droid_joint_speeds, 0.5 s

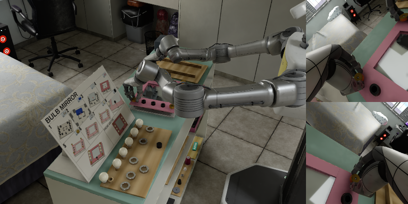R joints 59 23 -44 85 27 -89 59, 777 -83 879, 0 1 -100, 99 -11 0, 18, tips 16 34 134, 26 68 136, 6 68 135, -11 45 61. L joints 80 51 -85 94 61 -49 53, 768 145 879, -1 1 -100, -94 35 1, 18, tips 16 -32 134, 26 -65 135, 6 -67 136, -11 -44 62. Torso joints 633. Base. Camera 242 1255 1740, 29 -76 -59, -93 -36 -1

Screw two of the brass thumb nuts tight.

[0.22, -0.47, 0.07, -0.74, -0.40, -0.69, 1.16, 0.97, -0.002, -0.001, 0.000, 0.000, 0.000, 0.000, 0.000, 0.000, 0.000, 0.000, 0.004, -0.002, -0.13, -0.23, 0.56, -0.74, 1.48, -0.37, -2.82, 0.98, 0.000, 0.000, 0.000, 0.000, 0.000, 0.000, 0.000, 0.001, -0.002, -0.002, -0.005, -0.005, 0.009, 0.000, 0.000, -0.002]
